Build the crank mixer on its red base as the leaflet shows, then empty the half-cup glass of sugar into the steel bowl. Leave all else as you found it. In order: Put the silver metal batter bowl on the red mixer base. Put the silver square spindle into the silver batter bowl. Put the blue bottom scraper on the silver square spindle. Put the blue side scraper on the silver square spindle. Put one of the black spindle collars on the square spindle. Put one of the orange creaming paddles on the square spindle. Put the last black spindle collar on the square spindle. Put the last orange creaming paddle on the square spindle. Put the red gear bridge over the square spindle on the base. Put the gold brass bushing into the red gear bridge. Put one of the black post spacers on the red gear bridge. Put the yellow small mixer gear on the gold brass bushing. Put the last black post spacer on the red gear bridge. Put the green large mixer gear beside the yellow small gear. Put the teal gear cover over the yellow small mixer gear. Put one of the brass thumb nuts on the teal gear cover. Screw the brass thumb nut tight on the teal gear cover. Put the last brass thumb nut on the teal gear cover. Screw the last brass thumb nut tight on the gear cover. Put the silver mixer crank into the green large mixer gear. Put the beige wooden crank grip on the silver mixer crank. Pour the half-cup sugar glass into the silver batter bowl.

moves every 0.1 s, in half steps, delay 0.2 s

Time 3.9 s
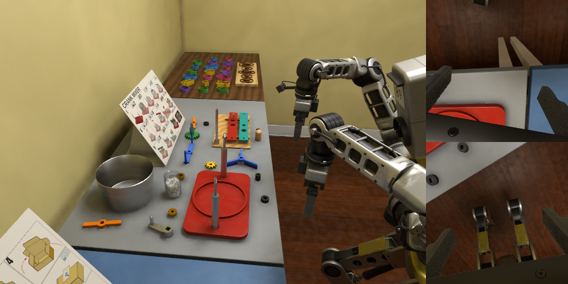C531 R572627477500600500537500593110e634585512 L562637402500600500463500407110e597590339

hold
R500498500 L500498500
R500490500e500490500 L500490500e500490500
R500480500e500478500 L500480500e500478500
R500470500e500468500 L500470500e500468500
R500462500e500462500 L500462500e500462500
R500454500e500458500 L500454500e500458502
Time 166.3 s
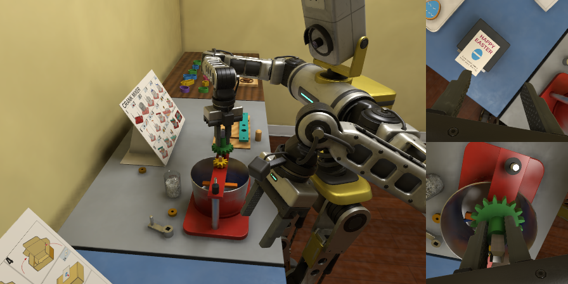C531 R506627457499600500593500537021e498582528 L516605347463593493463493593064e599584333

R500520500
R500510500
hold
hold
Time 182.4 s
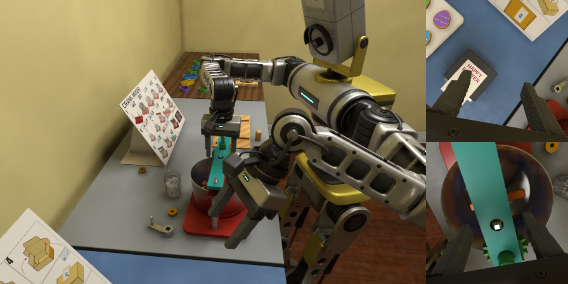C531 R503626444499600498402499519064e497579517 L495603345446583485461491592064e587584333

R481452556496538506500 L394478515486506536500
R481456560496538506500 L400474523484510534500
R481460564496538506500 L406476531484512534500
R479468566496538506500 L412474539484514534500
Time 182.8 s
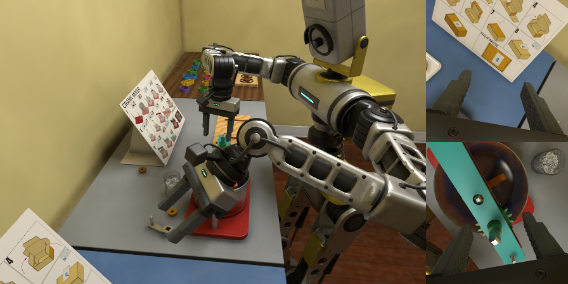C531 R500614455493600497411495545064e499574529 L471599347426564479467492594064e576585336

R477474568496538506500e523486568 L419476545484518532500
R479480572494536506500 L425476553484522528500
R479484572494536506500 L431480559484522526500
R477488574494538506500 L439482567484524526500
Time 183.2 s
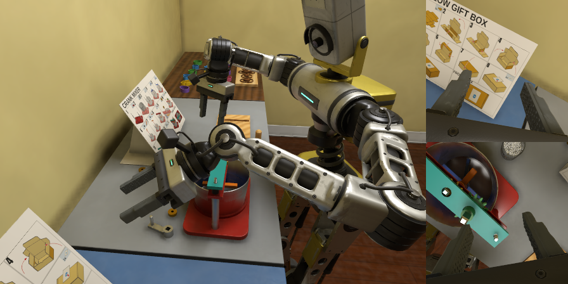C531 R495608469487599496428494569064e504571544 L453594356411542483480497598064e565587339

R477492574494538506500 L447486571484526524500
R477496574492536506500 L453488575484528520500
R477498574492536506500 L459492580484530518500
R477500574490536504500 L467498584484530518500
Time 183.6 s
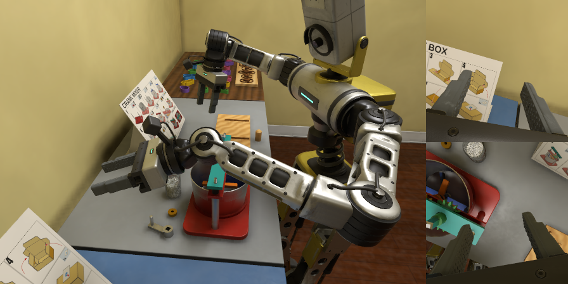C531 R491606484482598495447495585064e509573555 L441590368404526494495506600064e559590343

R477500572490536504500 L473504584484530516500
R477500574490536506500 L479508586482530512500
R479500574490538506500 L485510586482532510500
R479498574490538504500 L489516586482532508500
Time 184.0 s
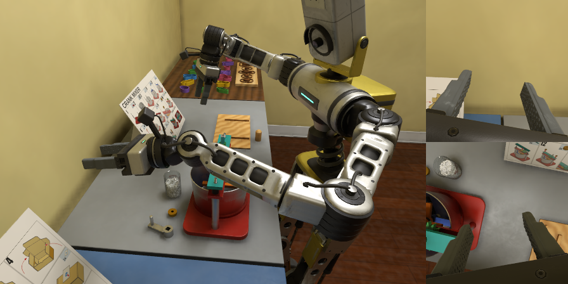C531 R485605501476597493476501597064e522577571 L433590388402514516519521596064e550592349

R477498574488536504500 L495522584482532506500
R475500574488536506500 L499526584482532506500
R477500574488536506500 L505530582482532504500
R479500574488534504500 L509536580480532502500
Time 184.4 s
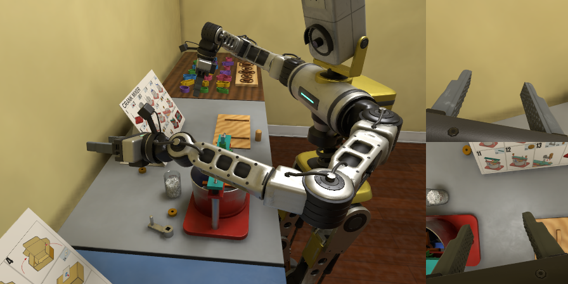C531 R480605518470595492503510599064e533581580 L430594407408512537539535585064e544587353

R479500572486534504500 L513538574480532500500
R481500560488528504500 L517542570480532498500
R485500544492522504500 L519546566478530496500
R492500524496512502500 L523552562478530496500
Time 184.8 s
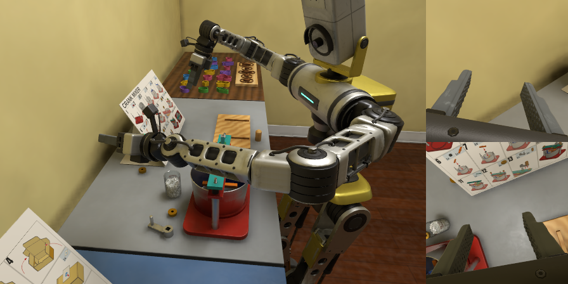C531 R476605533465593491528520594064e543583585 L433602424419518556557547567064e538577360

L525552556476530496500
L527554550476528494500
L529556546476528492500
L532558540474526492500e482488540
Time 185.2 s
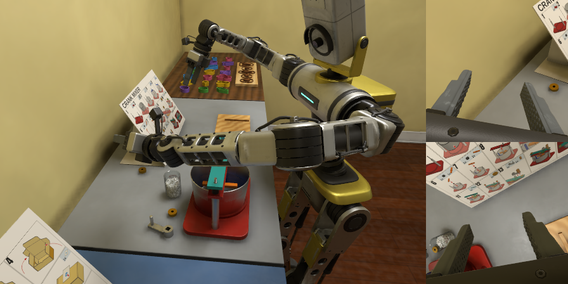C531 R474605538464593490535523591064e544584586 L437613437434531569571555544064e533569370

L532558534474526492500e484494536
L532560526474526492500e484498536
R500500500 L534560522474524490500e486500534
L534560516472522490500e488500532
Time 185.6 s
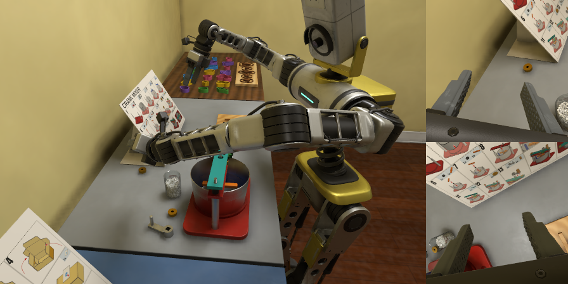C531 R474605538463593491534523591064e544583586 L444625446451548573581556518064e529567378

L532558510470522490500e488502532
L532556504470522490500e488504532
L532556500470520490500e490506528
L528552492468518490500e490508526
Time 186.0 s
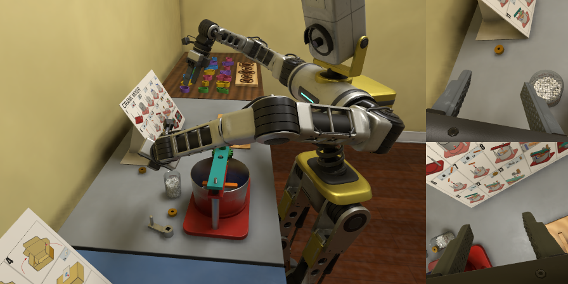C531 R474605538463593491534523591064e544584586 L451638449468566568586550492064e527568385

L528550488468518490500e492508526
L526546482468516490500e492508526
L524544478468516492500e492508524
L520538472466514492500e494508522
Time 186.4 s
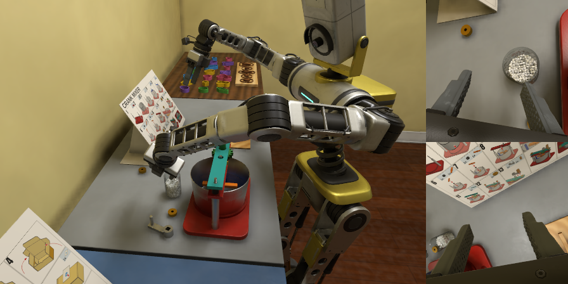C531 R474605538463593491534523591064e544584586 L457648447481581556587540472064e525569389

L520536470466514492500e492512522
L518532468466512492500e494512520
L514526464464510492500e494512522
L512520462464510494500e494510522
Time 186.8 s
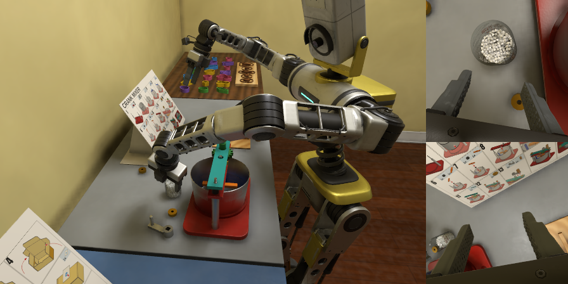C531 R474605538463593491534523591064e544583586 L463658441493594533585523452064e523572395

L508516462466508496500e496506522
L506512466470506496500e496510518
L504506474478504496500e498510510
L502502486488502498500e498506506
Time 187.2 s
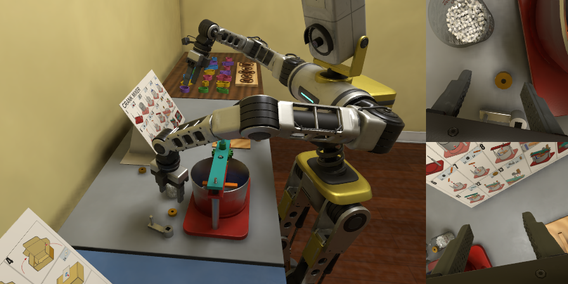C531 R474605538463593491534523591064e544583586 L465662433499600508582505443064e522574399

hold
hold
hold
hold
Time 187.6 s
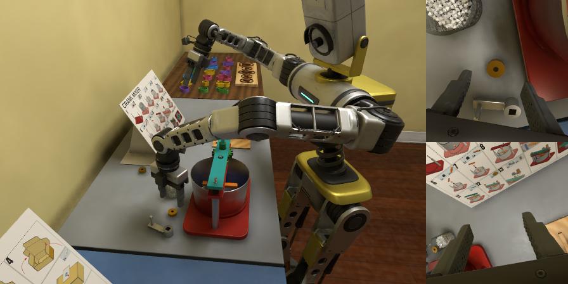C531 R474605538464593491534523591064e544583586 L465662430501600500581499441064e522575400

L498522500500502500484
L498546498e496544494
L498554498500500502500e494554490
L498548498e496546494
L500540500e498536498
